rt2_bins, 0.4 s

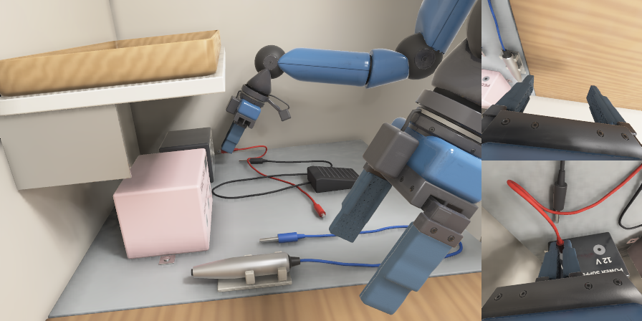R 666 -276 50, 53 1 -85, -2 100 0, 11. L 529 320 124, 53 0 -85, 0 100 0, 94. Camera 626 612 336, 1 -94 -35, -99 2 -10

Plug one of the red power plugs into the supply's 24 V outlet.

0 138 128 128 128 128 128 255 128 128 128 128 128 128 0
